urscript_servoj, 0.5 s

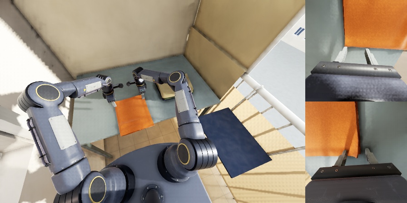R joints 10 80 40 51 118 -76 -58, 615 -113 798, -10 0 -99, 99 1 -10, 56. L joints 0 61 16 74 138 -57 -55, 574 109 852, 0 0 -100, -100 0 0, 56. Torso joints 540. Base. Camera 42 -22 1542, 54 -17 -83, -31 -95 0
servoj([0.1705, 1.4032, 0.6959, 0.8949, 2.0532, -1.3206, -1.0187]) # right
rq_move(124) # right
servoj([0.0049, 1.0607, 0.2862, 1.2934, 2.4089, -0.9984, -0.9560]) # left
rq_move(126) # left
set_torso([0.540])
set_base([0.000, 0.000, 0.0000])

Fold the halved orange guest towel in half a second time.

servoj([0.1710, 1.4026, 0.6957, 0.8969, 2.0530, -1.3195, -1.0174]) # right
servoj([0.0141, 1.3209, 0.3169, 0.8730, 2.4539, -1.2286, -1.1292]) # left
